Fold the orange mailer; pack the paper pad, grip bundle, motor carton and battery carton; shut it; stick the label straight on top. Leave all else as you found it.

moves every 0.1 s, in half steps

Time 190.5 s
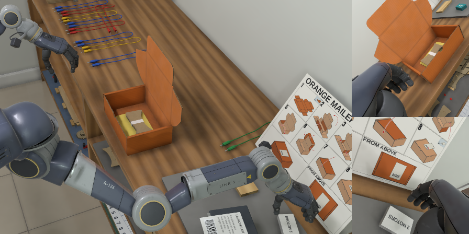C541 R592759459500600500600500505064t515507625i521586626m504586626r487587622l472589609e494721429 L414734586514599500401514500057t515490624i521417625m504418625r488416622l473415609e317721563

R502568496t500504500i500499500m500499500r500497500l500497500
R501568497500498500500t501515499i500493499m500496499l500497500e493512504
R500544500t500503500i500499500m500499500e497506502
R496520498t500514498i500492499m500494499
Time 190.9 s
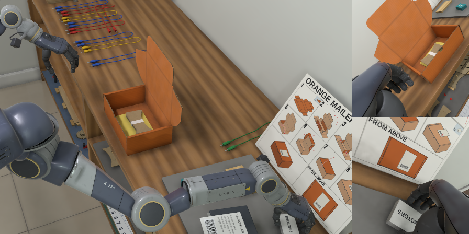C541 R593772458500600500600500506051t516517624i521582625m504583625r487584622l472585609e493723430 L414734586514599500401514500057t515490624i521417625m504418625r488416622l473415609e317721563

R496504500t499494500i500501500m500499500
hold
hold
R499498498i500503500
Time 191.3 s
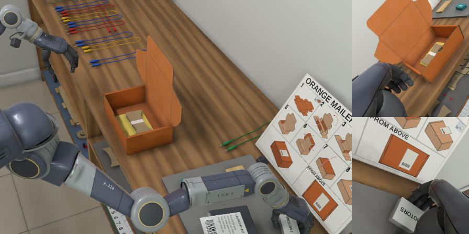C541 R592773458500600500600500506055t515512624i521581625m504582625r487584622l472585609e492724430 L414734586514599500401514500057t515490624i521417625m504418625r488416622l473415609e317721563

Rt500506500i500495500m500495500r500495500l500495500
Rt500512500i500488500m500488500r500488500l500488500
Rt500512500r500488500
Rt500511500i500488500m500488500r500488500l500489500
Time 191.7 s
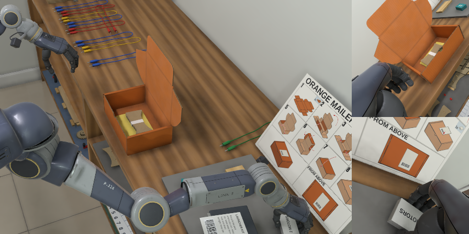C541 R593773458500600500600500506042t515518625i521574625m504574625r487574622l472575609e493723430 L414734586514599500401514500057t515490624i521417625m504418625r488416622l473415609e317721563

Rt501503500i499500500m500501500r500499500l500497500
Rt501511498i500498499m500501499r501499499
Rt501519495i500495498m500500498r501498499
Rt501518496m500497499r500498499
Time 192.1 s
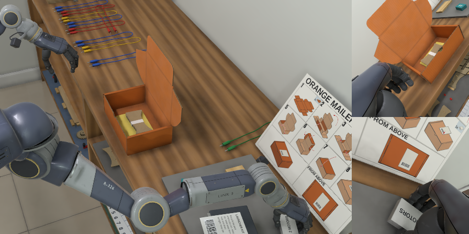C541 R593773458500600500600500506041t516519624i521575625m504575625r488574622l472572609e493723430 L414734586514599500401514500057t515490624i521417625m504418625r488416622l473415609e317721563

Rt500518496i500489498m500493499l500498500
hold
hold
R497480499r501498500
R497462499
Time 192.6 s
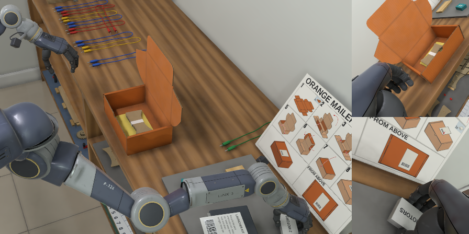C541 R593772458500600500600500506040t516519624i521574625m504574625r487574622l472570609e493723429 L414734586514599500401514500057t515490624i521417625m504418625r488416622l473415609e317721563

R499448498
R497442499
R497436499
R493436504
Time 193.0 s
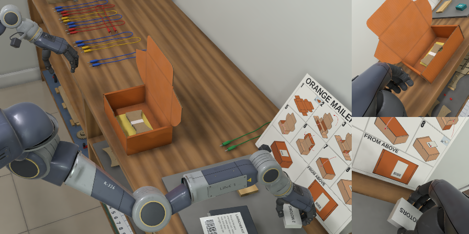C541 R593760458500600500600500506040t516519624i521574625m504574625r488574622l472570609e494720428 L414734586514599500401514500057t515490624i521417625m504418625r488416622l473415609e317721563

R463454528500496500500t499517496
R433474555500492500500
R419486566500490500500e475538495
R417486567500488500500e479530497
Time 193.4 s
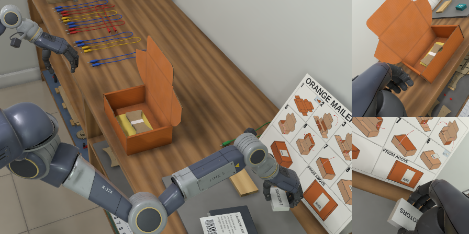C541 R581753468501600500599499511040t515519624i521574625m504574625r488574622l472570609e491726427 L414734586514599500401514500057t515490624i521417625m504418625r488416622l473415609e317721563

R417486567500488500500
R417488567501490502500
R415490564499490503500
R410492560499488503500
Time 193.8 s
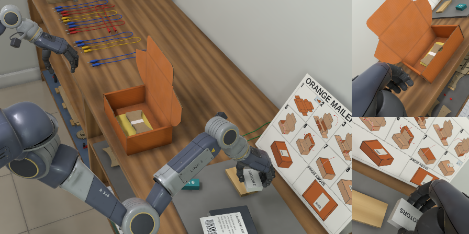C541 R564750483501600500598499518040t515519624i521574625m504574625r488574622l472570609e486732428 L414734586514599500401514500057t515490624i521417625m504418625r488416622l473415609e317721563

R407496555500488500500e481524507
R404500547500490500500e479524504
R404504543499490503500e477526508
R402504544499488503500e477524512
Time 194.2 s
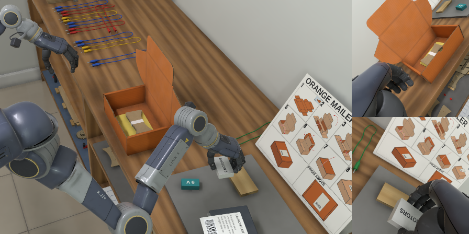C541 R543750494501600500596499526040t515519624i521574625m504574625r488574622l472570609e481738430 L414734586514599500401514500057t515490624i521417625m504418625r488416622l473415609e317721563

R403504546500488500500e479522516
R403502546500490500500e481520519
R402502544499490503500e485516521
R402502544499488503500e486512523
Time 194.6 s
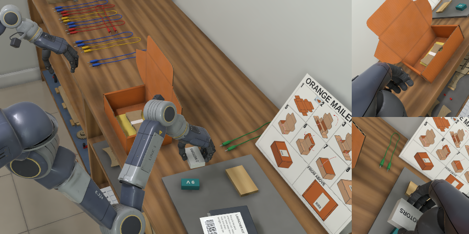C541 R522751504501600500594499534040t515519624i521574625m504574625r488574622l472570609e476743433 L414734586514599500401514500057t515490624i521417625m504418625r488416622l473415609e317721563

R404502543500490500500e487510525
R408502545500490500500e492508531
R420502561e504498547
R434504578e513486565
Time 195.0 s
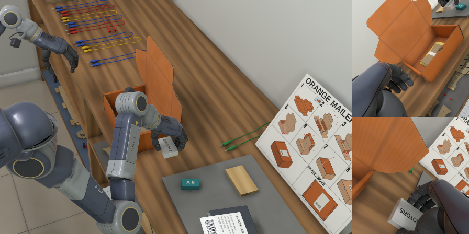C541 R503751516501600500592499540040t515519624i521574625m504574625r488574622l472570609e475744440 L414734586514599500401514500057t515490624i521417625m504418625r488416622l473415609e317721563

R445502588e517478575
R450500589e512474578
R454500591e507472581
R457500592e501468583
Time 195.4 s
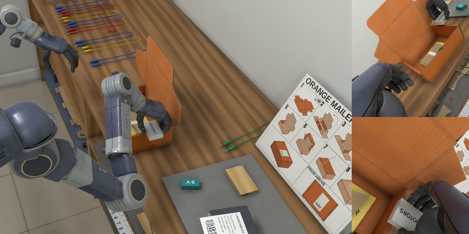C541 R492752536501600499592500540040t515519624i521574625m504574625r488574622l472570609e477739457 L414734586514599500401514500057t515490624i521417625m504418625r488416622l473415609e317721563

R458500594e494466583
R461502594e487466580
R460510593e479468575
R460518590e472470571
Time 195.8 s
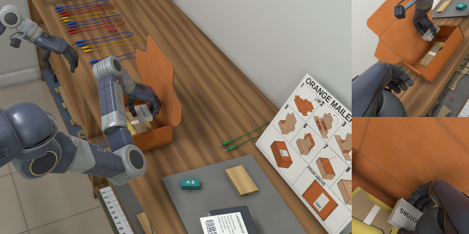C541 R483753557500600499592500540040t515519624i521574625m504574625r488574622l472570609e475731475 L414734586514599500401514500057t515490624i521417625m504418625r488416622l473415609e317721563

R460528585e465472568
R463536579
R476550551
R491560520
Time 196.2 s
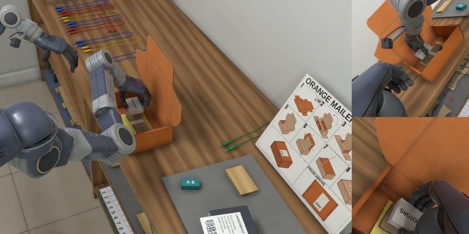C541 R475762574500600499592500540040t515519624i521574625m504574625r488574622l472570609e467727488 L414734586514599500401514500057t515490624i521417625m504418625r488416622l473415609e316721563

R503554501
R502540496
R501520494
hold
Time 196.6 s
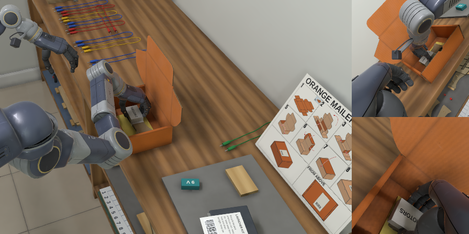C541 R475771575501600500591500540040t515519624i521574625m504574625r488574622l472570609e465730486 L414734586514599500401514500057t515490624i521417625m504418625r488416622l473415609e317721563

R501500497
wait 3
L502498496
hold
L502498496
hold
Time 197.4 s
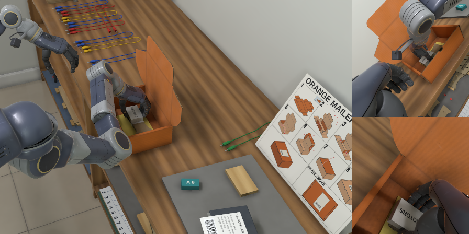C541 R475771575501600500592499540040t515519624i521574625m504574625r488574622l472570609e465730486 L414734586514599500401514500057t515490624i521417625m504418625r488416622l473415609e317721563

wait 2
Rt500509499i500495499m501497499r500499500
Rt501500500i500499500m500499500r500499500
Rt500499500i500502500m500502500r500502500l500502500
Rt500498500i500503500m500503500r500503500l500503500
Rt500497500i500504500m500504500r500505500l500505500
Rt500493500i500509500m500508500r500509500l500512500
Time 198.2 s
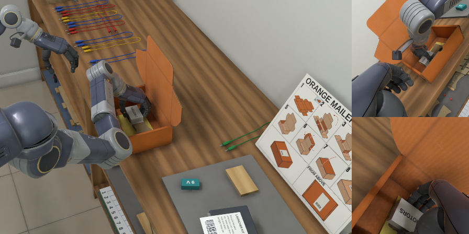C541 R475771575501600500592499540047t515515624i521576625m504577625r488578622l472574609e465730486 L414734586514599500401514500057t515490624i521417625m504418625r488416622l473415609e317721563

R501500497t500493500i500510500m500508500r500508500l501511500
Rt500495500i499510500
Rt500498500i499504500m500502500l500505500
Ri500499500
hold
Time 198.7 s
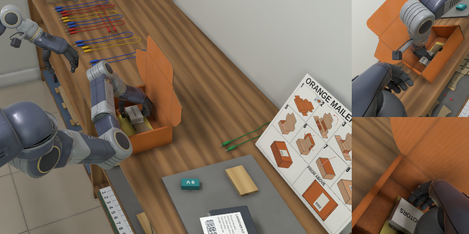C541 R475771575501600500592500540061t515509624i521585625m504584625r488584622l473587610e465730486 L414734586514599500401514500057t515490624i521417625m504418625r488416622l473415609e317721563

hold
hold
hold
R501486497
R501462497
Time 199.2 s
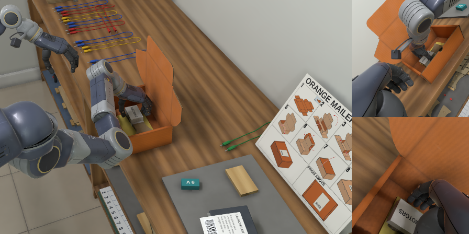C541 R475769575501600500592500540060t515509624i521584625m504584625r488584622l472587610e465730486 L414734586514599500401514500057t515490624i521417625m504418625r488416622l473415609e317721563

R501442487
R504430466e526490488
R514436444e535498473
R524456427
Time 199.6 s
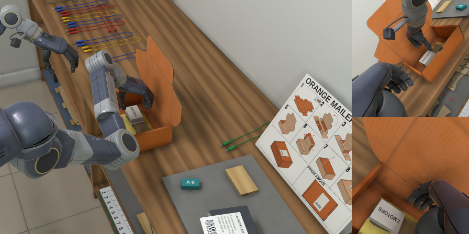C541 R477755566501600500591499540060t515509624i521584625m504584625r488585622l472587610e470728484 L414734586514599500401514500057t515490624i521417625m504418625r488416622l473415609e317721563

R532476417
R539488413
R541494409
R543496408
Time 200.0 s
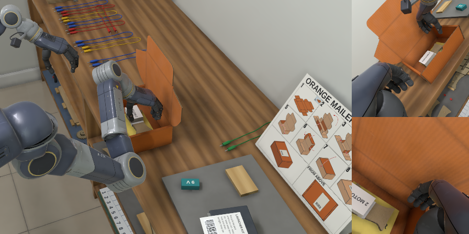C541 R486753547501600500591499540060t515509624i521584625m504584625r488585622l472587610e475735469 L414734586514599500401514500057t515490624i521417625m504418625r488416622l473415609e317721564

R543494408e513524425
R543494408e511522424
R545496411e503522427
R547496415
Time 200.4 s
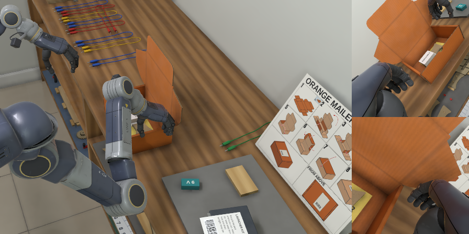C541 R495752528501600500592499540060t515509624i521584625m504584625r488585622l472587610e477741452 L415734585514599500401514500057t515490624i521417625m504418625r488416622l473415609e317721563

R548496416
R551496417
R544496429498492501500
R531496452500478500500e492506450
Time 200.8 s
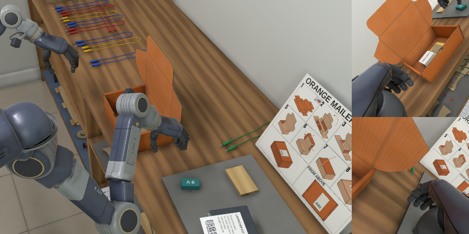C541 R505751512500600500589500545060t515509624i521584625m504584625r488585622l472587610e473745438 L415734585514599500401514500057t515490624i521417625m504418625r488416622l473415609e317721564

R520498468500468500500e495502456
R516498473500464500500
R516496473500464500500
R516496473500466500500
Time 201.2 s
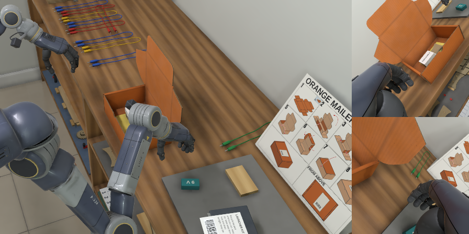C541 R509751506500600500574500567060t515509624i521584625m504584625r488585622l472587610e472746429 L415734585514599500401514500057t515490624i521417625m504418625r488416622l473415609e317721564

R516498473500466500500
R518498472500464500500
R518496472500464500500
R516496473500464500500
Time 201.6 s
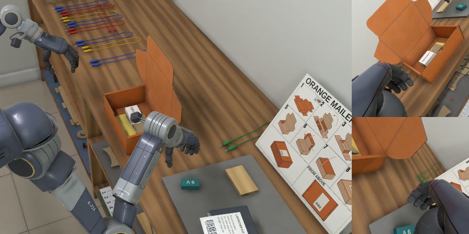C541 R513750500500600500554500584060t515509624i521584625m504584625r488585622l472587610e471745423 L415734585514599500401514500057t515490624i521417625m504418625r488416622l473415609e317721564

R515500476500466500500e508486476
R516504480500466500500
R518506484500464500500
R518508488500464500500
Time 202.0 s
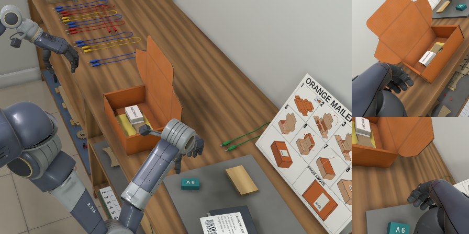C541 R517751497500600500529500596060t515509624i521584625m504584625r488585622l472587610e473742419 L415734585514599500401514500057t515490624i521417625m504418625r488416622l473415609e317721564

R518508488500466500500
R518508488500466500500
R517518489500468500500
R511538491500476500500
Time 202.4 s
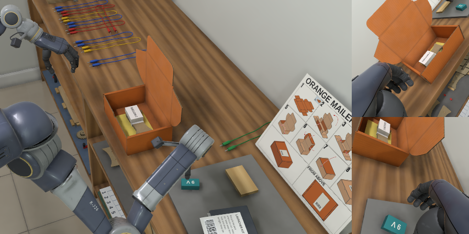C541 R521755495500600500505500600060t515509624i521584625m504584625r488585622l472587610e477739418 L415734585514599500401514500057t515490624i521417625m504418625r488416622l473415609e317721564

R506538494500484500500
R501520497
hold
hold
R499498498
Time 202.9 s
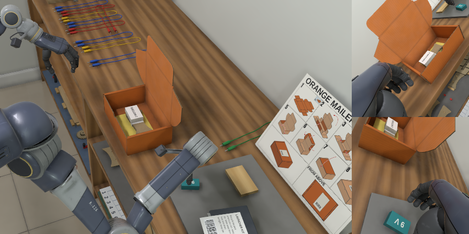C541 R521759494500600500500500600060t515509624i521584625m504584625r488585622l472587610e476740419 L415734585514599500401514500057t515490624i521417625m504418625r488416622l473415609e317721564

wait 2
R501498497 L497498499
hold
R499498498 L497500499
L497500499
hold
R499504498t500505500i500495500m500496500r500496500l500497500
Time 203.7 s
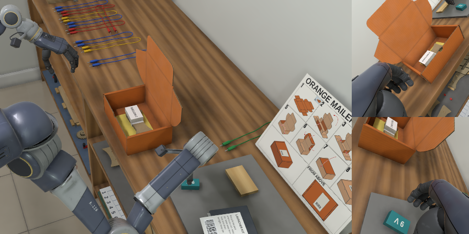C541 R522759494500600500500500600060t515509624i521584625m504584625r488585622l472587610e476740419 L414734586514599500401514500057t515490624i521417625m504418625r488416622l473415609e317721563

R502534499t500506500m500495500r500495500
R503566498i500495500m500495500l500497499e478518500
R501566497t500504500i500495500m500495500r500495500l500497499e480518499
R499546498t500503500i500498500m500499500l500495500
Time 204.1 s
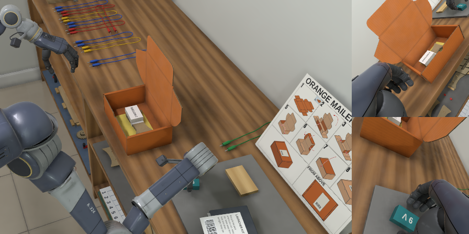C541 R522770494500600500500500600049t515515624i521579625m504578625r488579622l473582609e472743419 L414734586514599500401514500057t515490624i521417625m504418625r488416622l473415609e317721563

R499522498t501515498i499492499m500496499
Rt500502500i500498500m500499500
Rt501512498i500493499m500495499
Rt499494501i500503501m500500501
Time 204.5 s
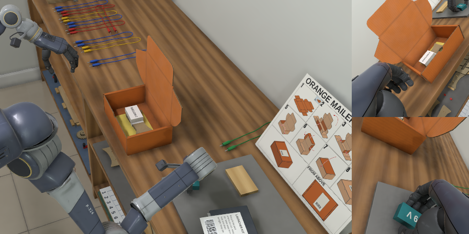C541 R522773494500600500500500600037t515523624i521573625m504576625r488577622l473579610e471744419 L414734586514599500401514500057t515490624i521417625m504418625r488416622l473415609e317721564

Rt500501501i500498501m500497501r500495500l500497500
Rt499500501i500497501m500496501
Ri500496500m500495500r500494500l500497500
Rt500504500i500494500m500494500r500494500l500496500
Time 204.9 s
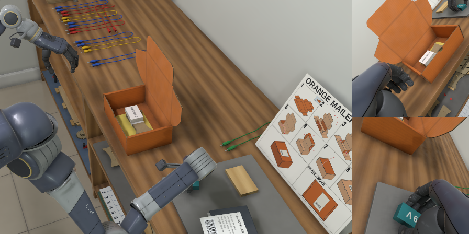C541 R522773494500600500500500600032t515524624i521570626m504573626r488572622l473576610e471744419 L414734586514599500401514500057t515490624i521417625m504418625r488416622l473415609e317721564

Rt500504500i500494500m500494500r500494500
Rt500504500i500494500m500494500r500494500l500496500
Rt500499500i500492499m500494499r500494500l500496500
Rt500502499i500496499m500498499r500499499l500494500
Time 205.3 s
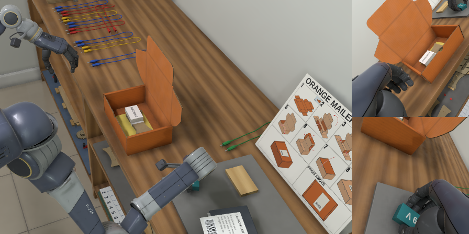C541 R522773494500600500500500600027t515525625i521567626m504567626r488566622l473571610e471744419 L414734586514599500401514500057t515490624i521417625m504418625r488416622l473415609e317721564

Rt500509498i500494499m500498499r500498499l500491500
Rt501518496i500493498m500498499r500498499
Rt501521494i500490497m500496498r500499500
Rt501519495r500498499
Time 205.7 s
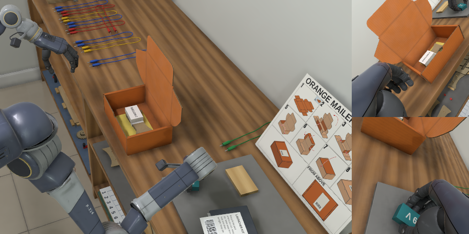C541 R522773494500600500500500600025t516526624i521567626m504567626r487566622l473562610e471744419 L414734586514599500401514500057t515490624i521417625m504418625r488416622l473415609e317721564

Ri499489497m500495498
Rt500518495i499488497m500494498
hold
R499498498
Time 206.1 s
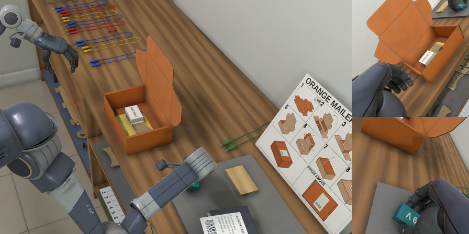C541 R522773494500600500500500600025t516527624i521567626m504566625r487566621l473562610e471744419 L414734586514599500401514500057t515490624i521417625m504418625r488416622l473415609e317721564

R499484498
R499466498
R497450499
R497442499
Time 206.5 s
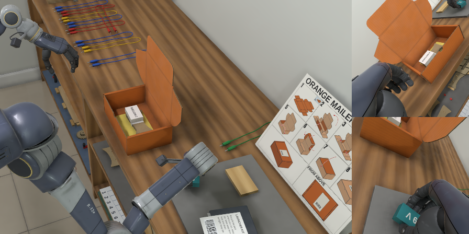C541 R522767494500600500500500600025t516527624i521567626m504566625r487565621l473562610e473742419 L414734586514599500401514500057t515490624i521417625m504418625r488416622l473415609e317721564

R499436498
R497436499
R491456504500514500500
R484476508500528500500e492504495
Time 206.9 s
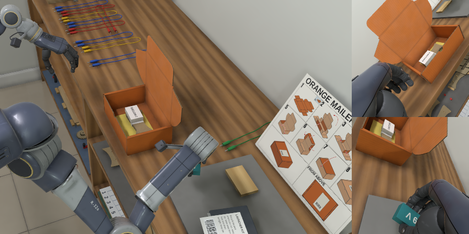C541 R522755494500600499504501600025t516527624i521567626m504566625r487565621l473562610e477739419 L414734586514599500401514500057t515490624i521417625m504418625r488416622l473415609e317721564

R479486509502532499500
R479488509502534499500
R479488509500534500500t499518495m501495499r500499500
R480486510500532500500
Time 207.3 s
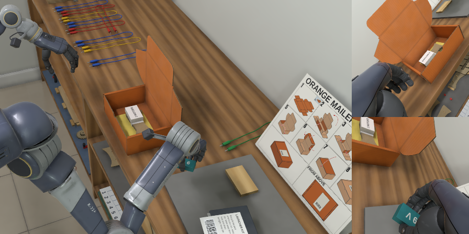C541 R517752496501600500529500596025t516527624i521567626m504566625r487566621l473562610e473742419 L414734586514599500401514500057t515490624i521417625m504418625r488416622l473415609e317721563

R482488512500532500500
R480492513500534500500
R480496517500534500500
R481500522500534500500
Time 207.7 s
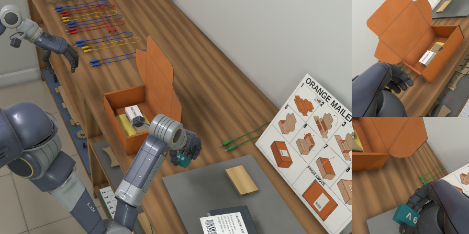C541 R513750500500600500553500585025t515527624i521567626m504567626r487566622l473562610e471744422 L414734586514599500401514500057t515490624i521417625m504418625r488416622l473415609e317721563

R482500524500534500500e503504519
R482500524500532500500e506500520
R482500524500532500500
R482502524500534500500
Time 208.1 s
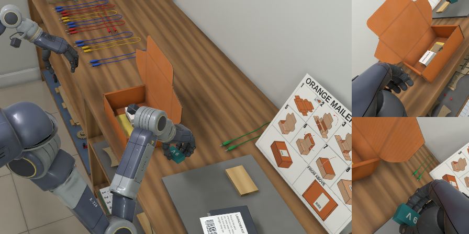C541 R510751505500600500572500569025t515527624i521567626m504567626r487566622l473562610e472745427 L414734586514599500401514500057t515490624i521417625m504418625r488416622l473415609e317721563

R482500524500534500500
R482500524500534500500i500489497r501497499
R484500522500534500500
R480500527500530500500
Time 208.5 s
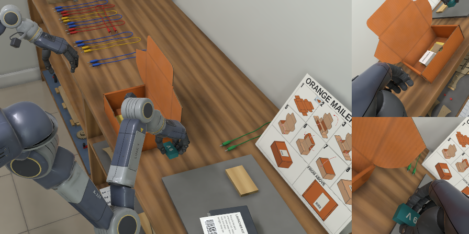C541 R506751511500600500588500548025t515527624i521567626m504567626r488566622l473562610e474745435 L414734586514599500401514500057t515490624i521417625m504418625r488416622l473415609e317721563

R467502548500518500500
R452502569e520482561
R448502581e520478568
R450502585e513476575
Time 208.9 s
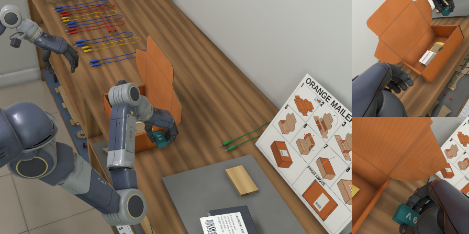C541 R497752525500600500591500541025t515527624i521567626m504567626r488566622l473562610e477742447 L414734586514599500401514500057t515490624i521417625m504418625r488416622l473415609e317721563

R454500587e508474578
R459500588502500499500e502470580
R462500589e496470579
R464504588e489470576
